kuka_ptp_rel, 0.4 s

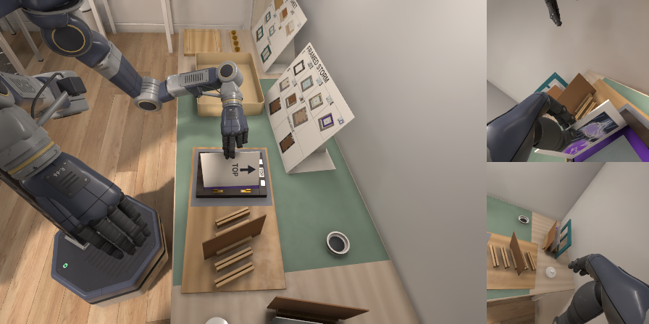R joints -63 83 53 105 -69 -97 -31, 485 -91 355, 0 0 -100, 100 0 0, 96, tips 15 -12 123, 21 106 124, 4 106 125, -13 107 122, -28 104 102. L joints 57 34 -34 82 78 -89 -72, 511 277 147, 28 -31 -91, -43 81 -40, 0, tips 15 -40 124, 25 -52 126, 7 -52 126, -10 -42 56, -22 -42 51. Torso joints 608. Base. Camera 732 -178 765, -22 57 -79, 89 45 8

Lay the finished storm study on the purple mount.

L: PTP_REL {A1 -2.09, A2 2.03, A3 0.13, A4 -4.46, A5 0.79, A6 0.32, A7 1.31}
